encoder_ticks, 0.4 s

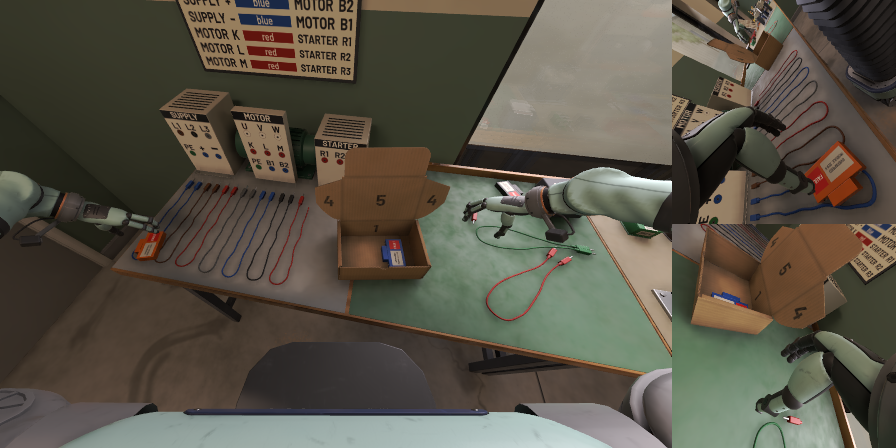R joints 67 96 -88 107 129 -33 -33, 431 -367 979, 0 0 -100, 70 72 0, 66, tips 13 0 104, 18 79 106, 3 78 105. L joints 29 78 -33 60 152 -91 -82, 435 527 946, 19 2 -98, -15 99 -1, 76, tips 13 5 104, 18 -84 105, 4 -84 105. Torso joints 314. Base. Head 0 50. Camera 99 1 1435, 59 0 -80, 0 -100 0
2809,3139,1052,3267,3521,1669,1678,66,13,0,104,18,79,106,3,78,105,2382,2931,1678,2731,3783,1009,1112,76,13,5,104,18,-84,105,4,-84,105,314,0,0,2048,2049,2618

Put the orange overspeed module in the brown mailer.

2807,3139,1051,3267,3521,1670,1676,66,13,0,104,18,79,106,3,79,105,2399,2861,1740,2603,3738,913,1092,75,13,5,104,18,-83,106,4,-83,105,315,0,0,2048,2049,2618
